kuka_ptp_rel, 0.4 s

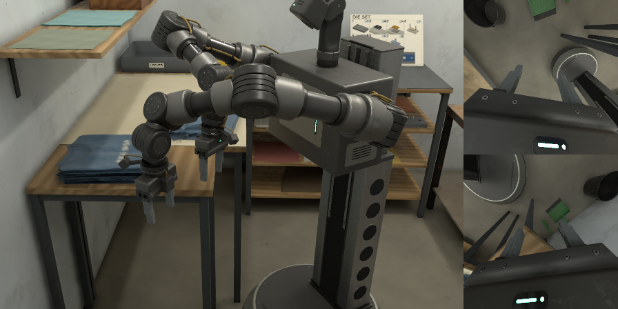R joints 117 10 -108 127 -63 9 -94, 397 -69 102, 6 4 -100, 86 51 7, 69. L joints 113 -4 -130 68 -58 40 -75, 605 53 102, -6 -4 -100, -86 -51 7, 70. Torso joints 632. Base. Camera 944 1074 803, -42 -79 -45, -88 47 0

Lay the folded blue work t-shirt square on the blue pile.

R: PTP_REL {A1 -0.05, A2 0.09, A3 -0.05, A4 -0.04, A5 0.00, A6 -0.02, A7 -0.14}
L: PTP_REL {A1 -0.03, A2 -0.10, A3 -0.06, A4 -0.17, A5 -0.01, A6 0.10, A7 -0.05}
SET_base({forward 10.1, left -1.3, turn_left -14.33})
